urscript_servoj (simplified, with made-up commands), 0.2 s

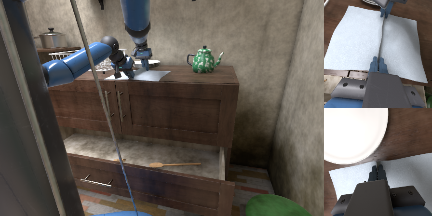R joints 1 53 40 -7 -77 25, 762 -249 820, 27 -13 -95, -42 -91 0, 6. L joints -41 20 88 -13 -65 17, 573 -163 823, 65 -30 -70, -42 -91 0, 7. Torso joints 571. Base. Camera -373 -218 1010, 92 -10 -38, -12 -99 -4
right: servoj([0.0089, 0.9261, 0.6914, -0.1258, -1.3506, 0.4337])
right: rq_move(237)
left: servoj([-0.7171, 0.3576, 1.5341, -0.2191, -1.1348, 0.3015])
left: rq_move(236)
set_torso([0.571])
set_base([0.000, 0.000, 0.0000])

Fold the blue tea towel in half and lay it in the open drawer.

right: servoj([0.0275, 0.8956, 0.8060, -0.0831, -1.4224, 0.4473])
right: rq_move(242)
left: servoj([-0.7173, 0.3725, 1.5708, -0.2222, -1.2080, 0.2359])
set_base([0.000, 0.000, 0.0002])
